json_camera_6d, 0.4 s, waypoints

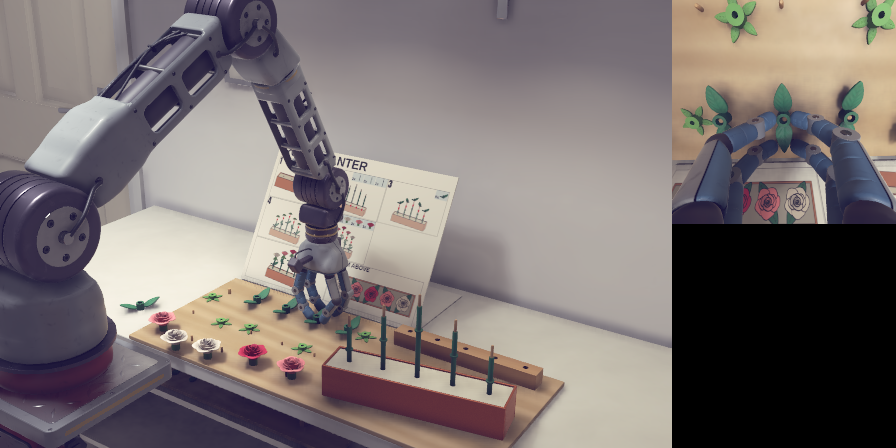R -25 164 1692, 1 93 36, -82 -21 54, 14, tips 18 -15 146, 18 15 146, -18 15 146, -18 -15 146. Base. Camera 802, 0 -93 -37
{"arm": {"position": [-0.025, 0.164, 1.692], "rotation": [-0.576, 0.301, -0.760, -0.818, -0.205, 0.538], "gripper": 0.014, "thumb": [0.018, -0.015, 0.146], "index": [0.018, 0.015, 0.146], "middle": [-0.018, 0.015, 0.146], "ring": [-0.018, -0.015, 0.146]}, "base": [0.000, 0.000, 0.000]}

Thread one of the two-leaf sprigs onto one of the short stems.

{"arm": {"position": [-0.025, 0.162, 1.691], "rotation": [-0.576, 0.301, -0.760, -0.817, -0.205, 0.538], "gripper": 0.000, "thumb": [0.018, -0.014, 0.145], "index": [0.018, 0.010, 0.145], "middle": [-0.018, 0.012, 0.145], "ring": [-0.018, -0.012, 0.145]}, "base": [0.000, 0.000, 0.000]}
